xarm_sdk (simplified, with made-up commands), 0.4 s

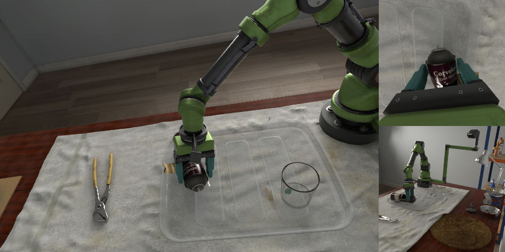R 482 154 51, 14 21 -97, 96 22 19, 73. Camera 397 540 615, 12 -71 -69, -98 1 -18
arm.set_servo_cartesian([482.0, 153.6, 50.5, 169.1, -9.8, 104.8])
arm.set_gripper_position(657)

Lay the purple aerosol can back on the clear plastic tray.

arm.set_servo_cartesian([478.5, 148.4, 78.1, 169.1, -9.8, 104.8])
arm.set_gripper_position(774)
